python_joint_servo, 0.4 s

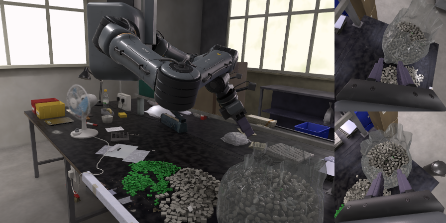R joints 61 45 -66 124 -83 -45 -35, 487 -158 419, 55 11 -83, 19 -98 0, 38. L joints 56 49 -61 125 -72 -35 -65, 474 131 419, 48 -30 -83, -54 -84 0, 38. Torso joints 628. Base. Camera 340 -1063 697, -14 96 -24, 99 15 3
right.servo_j([1.070, 0.793, -1.156, 2.165, -1.457, -0.783, -0.617])
right.gripper.move(0.038)
left.servo_j([0.978, 0.863, -1.070, 2.182, -1.249, -0.617, -1.131])
left.gripper.move(0.038)
torso.move(0.628)
base.move(0.000, 0.000, 0.000)

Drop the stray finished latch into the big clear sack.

finish()
